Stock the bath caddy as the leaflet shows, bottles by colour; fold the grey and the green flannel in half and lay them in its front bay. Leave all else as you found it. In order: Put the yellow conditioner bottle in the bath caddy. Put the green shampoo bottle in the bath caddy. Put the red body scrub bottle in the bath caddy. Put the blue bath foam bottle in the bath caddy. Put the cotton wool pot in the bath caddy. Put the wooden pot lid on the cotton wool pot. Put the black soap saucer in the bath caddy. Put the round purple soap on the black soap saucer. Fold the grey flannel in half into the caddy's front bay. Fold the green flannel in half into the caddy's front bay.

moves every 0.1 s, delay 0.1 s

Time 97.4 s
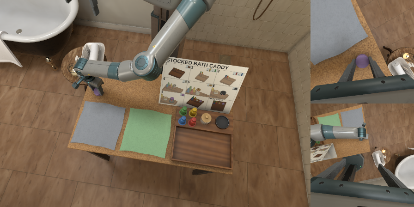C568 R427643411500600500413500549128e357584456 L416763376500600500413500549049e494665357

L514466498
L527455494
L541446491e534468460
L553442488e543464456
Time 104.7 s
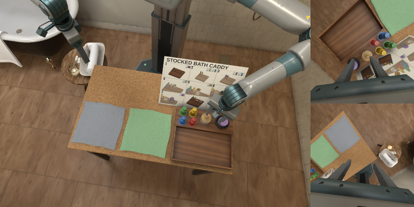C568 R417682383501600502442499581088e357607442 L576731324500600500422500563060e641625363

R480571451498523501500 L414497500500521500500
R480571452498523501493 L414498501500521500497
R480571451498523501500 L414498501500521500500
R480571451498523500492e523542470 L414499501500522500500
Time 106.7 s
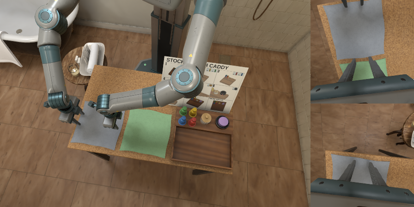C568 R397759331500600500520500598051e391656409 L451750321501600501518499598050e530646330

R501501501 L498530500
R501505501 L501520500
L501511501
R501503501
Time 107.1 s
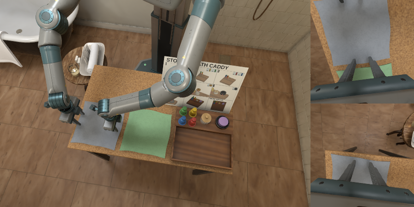C568 R397760331500600500520500598051e392656409 L449759321501600500519499598050e525653334

R501500501500500500500
R501499502
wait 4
R499498502 L502499500
hold
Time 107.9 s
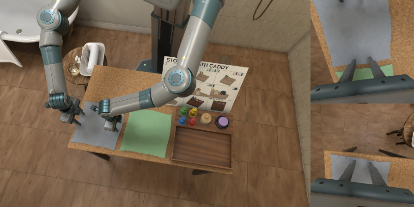C568 R397761331500600500520500598051e393657409 L450761321500600500519500598050e525654334

hold
hold
R500499501
R499502500500499500500 L499502499
R497506498 L498506497500499500500
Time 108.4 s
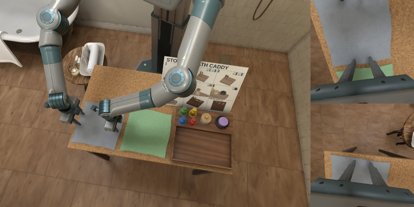C568 R396761331500600500520500598051e393657409 L450761321500600500519500598050e525654334

R497510497 L497510497
R498512498 L499511498
R500511500 L500510500
R501509502 L501508501
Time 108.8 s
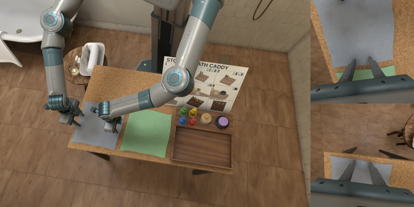C568 R395764330501600500519500598051e396659407 L449764320500600500518500598050e523656336

R501507502500500500497 L501506501
R501505502
R501504502 L501504501
R501503502 L501503501
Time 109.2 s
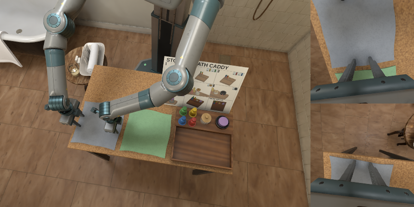C568 R395764330500600500519500598050e398660406 L449764320500600500518500598050e523657336

hold
hold
hold
R501503502500500500490 L501503501500500500490
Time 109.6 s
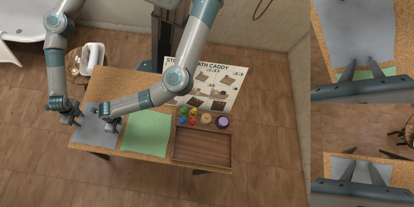C568 R395764330501600500519500598049e398660406 L449764320500600500518500598050e523657336

L501502501
R501502503
hold
R501502503500500500490 L501502501500500500490
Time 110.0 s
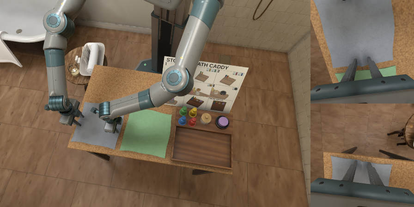C568 R395764329501600500519500598040e398660406 L449764320500600500518500598041e523657336

hold
L501501501500500500497
hold
R501502502500500500490 L501502501500500500490
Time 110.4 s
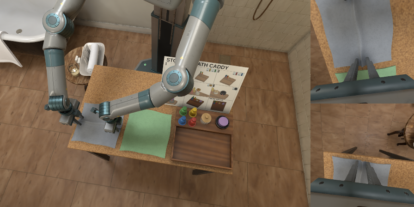C568 R395764330501600500519500598031e397660407 L449764320500600500518500598029e523657336

hold
R501502503500500500497
hold
R501502503500500500490 L501502501500500500490
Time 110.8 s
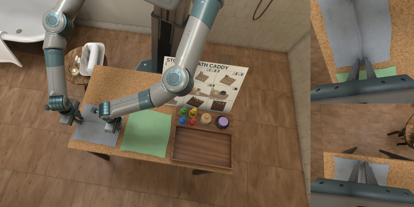C568 R395764329501600500519500598019e397660407 L449764320500600500518500598020e523657336

hold
hold
hold
R500503502501500500495 L501502501500500500495
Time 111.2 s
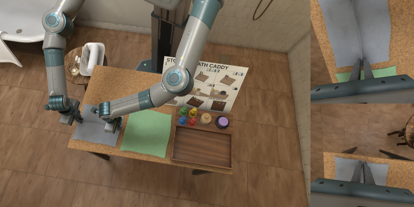C568 R395764330501600500519500598010e397660407 L449764320500600500518500598011e523657336

R500502502501500500495 L501501501500500500495
hold
L501502501
hold
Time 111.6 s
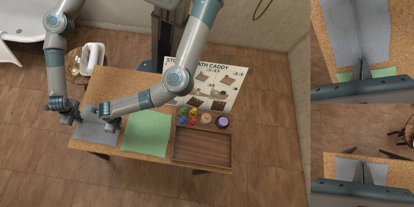C568 R395764330501600500519499598005e398660406 L449764320500600500519500598005e523657336

R501502503500500501490 L501502501500500499490
hold
hold
R501502503500500500500
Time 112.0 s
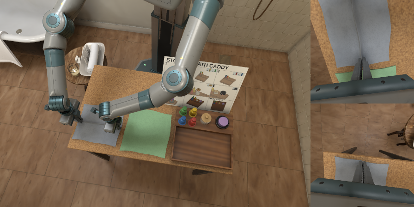C568 R395764330500600500519500598005e398660407 L449764320500600500519500598004e523657336

hold
hold
R501496503 L501496501
R501487503 L501488501
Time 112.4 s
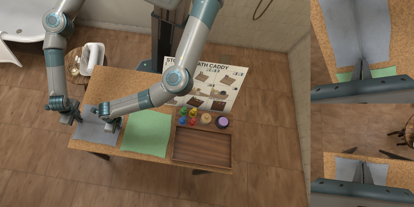C568 R395764330500600500519500598005e397660407 L449764320500600500519500598004e523657336

R500471502 L501471501
R500454502 L501454501
R500438502 L501439502e511465485
R502430503 L502431501e511461485
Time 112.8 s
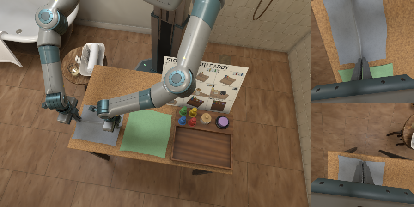C568 R395756329500600500519500598005e392655408 L449756320500600500519500598004e525653334

R506427500500501500500 L506428498500501500500e513458485
R512429497500502500500 L512429492501502500500e518457485
R524437492501505500500 L523437482501505500500e525463486
R537449486501507499500 L534449472501507500500e532470487
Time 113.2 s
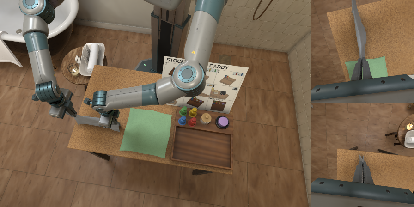C568 R397734329500600499520501598005e384642410 L451734318500600499520501598004e530640329

R553464480501510500500 L548465460500511500500e541480489
R565479475500513500500 L559479450500513500500e546488491
R574489472500515500500 L565490444500515500500e548494494
R577495470500516500500 L567496442500515499500e543497496
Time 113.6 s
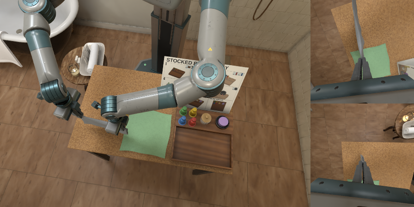C568 R413723323500600500530500595005e389635404 L465723306500600500531500595004e543631324

R572498472500515500500 L562498446500515499500
R564499476500513500500 L554499453499513499500
R549499482499510500500 L541498465499510500500
R534499488499507500500 L528498476499507500500
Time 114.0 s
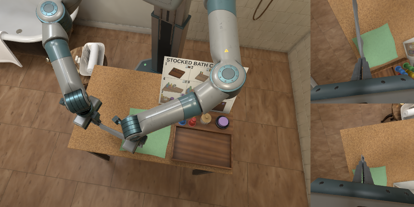C568 R435723313500600501545499589005e406636394 L484723289500600501545499589004e557630323

R519499494 L516498487
L507498495499503499500
hold
hold
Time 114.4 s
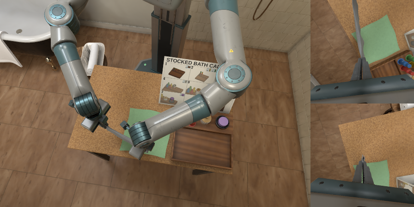C568 R441723311500600500549500587005e414637390 L489723284500600500549500587004e561631323

hold
hold
hold
hold
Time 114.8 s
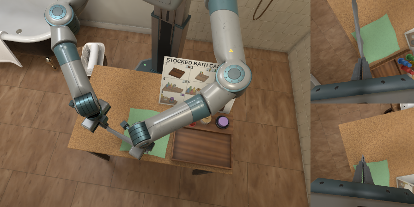C568 R442723310500600500549500587005e415637390 L489723284501600500549500587004e561631323

hold
R499499502500501500500 B500503504
B501512516
B502525533
R505499500 B502537549
